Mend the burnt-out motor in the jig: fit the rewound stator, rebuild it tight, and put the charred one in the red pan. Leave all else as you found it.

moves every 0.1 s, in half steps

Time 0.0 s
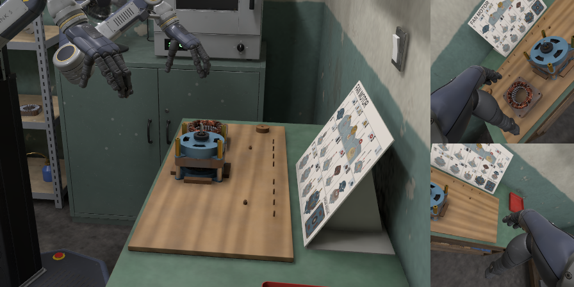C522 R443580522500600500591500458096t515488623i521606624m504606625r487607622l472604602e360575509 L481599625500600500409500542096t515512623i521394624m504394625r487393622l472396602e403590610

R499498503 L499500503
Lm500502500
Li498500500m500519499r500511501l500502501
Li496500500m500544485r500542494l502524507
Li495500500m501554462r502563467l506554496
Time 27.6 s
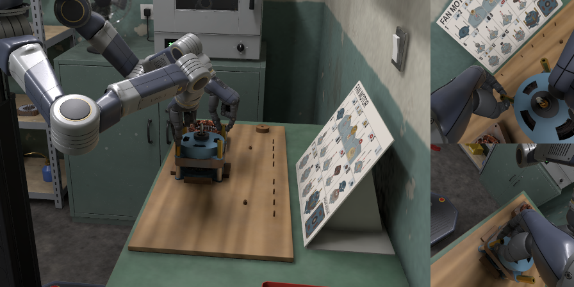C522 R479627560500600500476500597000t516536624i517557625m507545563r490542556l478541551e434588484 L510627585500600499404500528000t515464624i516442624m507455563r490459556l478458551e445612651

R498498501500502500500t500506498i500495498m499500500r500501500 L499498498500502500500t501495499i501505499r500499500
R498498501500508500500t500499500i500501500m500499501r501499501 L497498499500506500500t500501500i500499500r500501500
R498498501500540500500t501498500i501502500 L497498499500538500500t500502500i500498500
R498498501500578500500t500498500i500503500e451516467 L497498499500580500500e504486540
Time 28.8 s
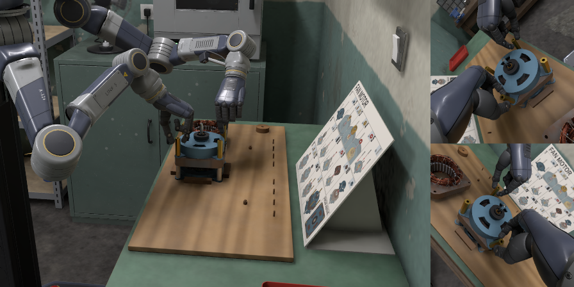C522 R479627561500600502599500514005t515532624i516562625m507543569r490541562l479539557e424606490 L510628585500600500538500592004t515467624i516440625m507456566r490460559l478459553e462592650

R496500502498588501500l500500503 L497496499497586499500t501488496i501511496m500500505r500499503l501501503
R496500500497546499500t500502499m500500501 L497496499499546498500t502484495i503515495m500500497r500500497l501500497
R496502500496494502500t501508497i501493497m500500498r500500498l500500498e503492492 L496498502502494499500r500500497l501500497
R497500499496438502500t502514495i503487495m500500497r500500497e474482446 L496500502502438499500m500500497r500500497l500500498e476538554
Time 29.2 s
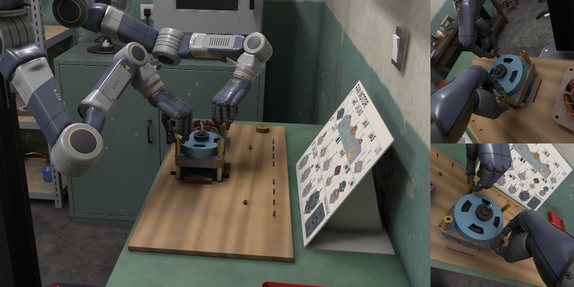C522 R479627561500600501598500479001t515535624i516559625m506544574r490541565l479539559e429608498 L510627585500600500568500574000t515464624i517442625m506457569r490460561l479461555e467585642

R497500499498402501500t501515495i502486495m500500497l501500497 L496500502500402500500i501514495m500500497r500500497l500500498
R496500500500392500500m500500497r500500497l501501497e452470420 L496498502500390500500i501514495m500500497l500499498
R496500500500392500500i502487495m500500497 L498498501500390500500m500500497r500499497l500499498
R497500499500394500500m500500497r499500497l500500498 L497500499498396501500
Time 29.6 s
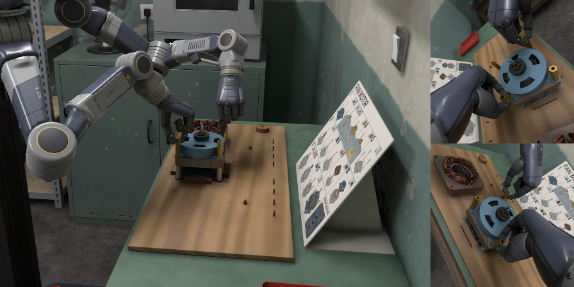C522 R479627561500600499585501553000t515536623i516558625m506544570r491541562l479540555e421601482 L510627585500600501497499600000t515464624i516442625m506456566r490460558l479460553e456599657

R499500498502398499500m500500497r499500497l500500498 L497500499497398499500m500499497l500499498
R499500498503400501500 L496500500500398500500t502485495r499499499e462536508
R499500498503400501500m500500497r500501497l500501498 L497500499500398500500
R500500500502396499500 L497500499500396500500
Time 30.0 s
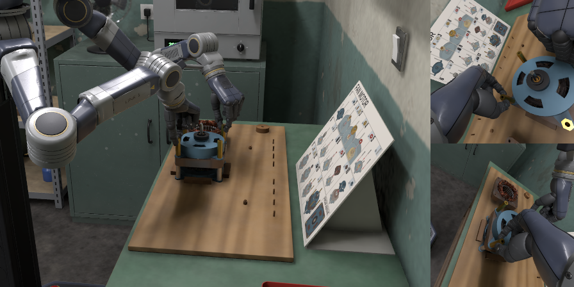C522 R479627560500600499524501597000t515536623i516558624m506544567r490541558l479540553e425592479 L510627585499600500428500569000t514464624i516442625m506455563r490458557l478459551e447608659

R500498500502398499500t501510497i501490497 L497498499500400500500t502489496i502511496r500499499
R501498502503436501500t500504499i500497499m500500501r500500501l500500501 L497498499501438497500t501496499i501504499r500499500
R501498502501488502500t500499500i500501500m500500502l500499501 L497498499501488497500t500501500i500499500r500501500
R498500501500544500500t499498500i500502500r500499501e474508481 L497498499502544499500t500501500i499498500r500501500
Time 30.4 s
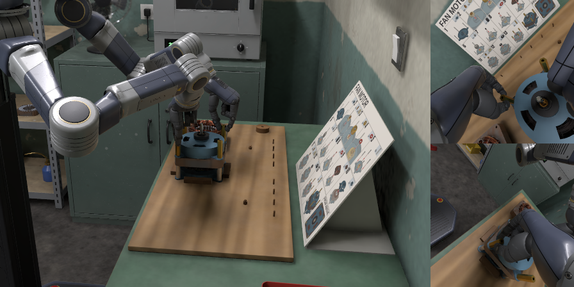C522 R479627560500600500480500598002t516535624i516559625m506544566r490541558l478540553e433589483 L510627585500600499405500532002t514465624i516441625m506455563r490458556l478459551e446611653

R496500502500584500500 L497500499500584500500t500502500i499497500
R496498502500598500500e440536478 L498500501500598500500
R496498502500598500500e448550501 L499498503499600498500i500499500
R498498501500600500500 L501498502497600499500t501501500i500499500m500501504r500501502l500501501
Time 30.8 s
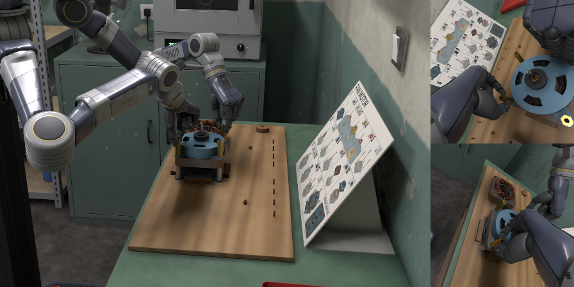C522 R479627560500600500546500589004t515533624i516560625m506544567r490540559l478540553e422597479 L509627585500600501447499585005t514467624i515439625m506455563r490459556l478459551e449606660

R500498500500600500500 L501498502498600501500t501501500m500501505r500502503
R500500500500602500500 L500498500500604500500t501501500m500500504r500501505l500501505
R498500501500606500500t500499500i499501500m500500503r500500502l501500502 L500498500500606500500m500501506r500500505
R498500501500608500500t500503501i500498501m500500507r500500508l501499507 L498496501497606499500t500496500i500504500m500500507r500499506l501501506
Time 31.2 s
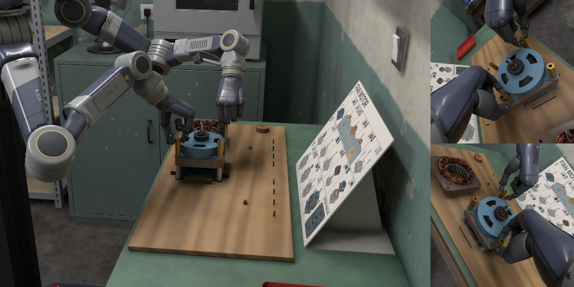C522 R479627560500600501595500530004t515533624i516560625m506544568r490540559l478540554e421606487 L510628585500600501523499597006t515468624i516437625m507457569r490460562l478460555e460594654

R498500501498608501500r500500507 L497498499497606499500
R498500501498580501500t500501500i500500499e551508567 L497498499498578501500i500504500r500500503
R498500501497538499500t501506497i501494497m500499500r500501500l500501500 L498498501500538500500t500497499i500503499r500500501
R497500499496482500500t501511495i502489495m500500497r500500497l500500497 L496498502502482499500t501491497i501509497m500500497r500500498l500499498e495506518
